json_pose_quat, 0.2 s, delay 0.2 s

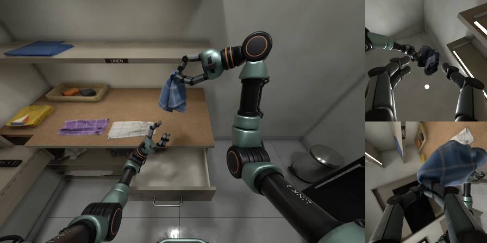R 588 9 1265, 25 87 -42, -30 -35 -89, 0, tips 0 -8 145, 12 1 147, -12 2 146. L 563 97 1003, 29 -65 70, 89 46 6, 64, tips 0 41 145, 12 -40 147, -12 -40 147. Base. Head 0 45. Camera 135 0 1490, 70 0 -71, 0 -100 0
{"right": {"position": [0.588, 0.009, 1.265], "rotation": [0.536, -0.821, 0.196, -0.022], "gripper": 0.000, "thumb": [0.000, -0.008, 0.145], "index": [0.012, 0.001, 0.147], "middle": [-0.012, 0.002, 0.146]}, "left": {"position": [0.563, 0.097, 1.003], "rotation": [0.794, 0.223, 0.315, -0.470], "gripper": 0.064, "thumb": [0.000, 0.041, 0.145], "index": [0.012, -0.040, 0.147], "middle": [-0.012, -0.040, 0.147]}, "base": [0.000, 0.000, 0.000], "head": [0.002, 0.787]}

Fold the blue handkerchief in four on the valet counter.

{"right": {"position": [0.614, 0.013, 1.271], "rotation": [0.536, -0.816, 0.216, -0.038], "thumb": [0.000, 0.015, 0.131], "index": [0.012, -0.018, 0.135], "middle": [-0.012, -0.015, 0.137]}, "left": {"position": [0.589, 0.097, 1.017], "rotation": [0.814, 0.205, 0.329, -0.432], "gripper": 0.078, "thumb": [0.000, 0.048, 0.145], "index": [0.012, -0.047, 0.147], "middle": [-0.012, -0.047, 0.147]}, "head": [0.002, 0.788]}
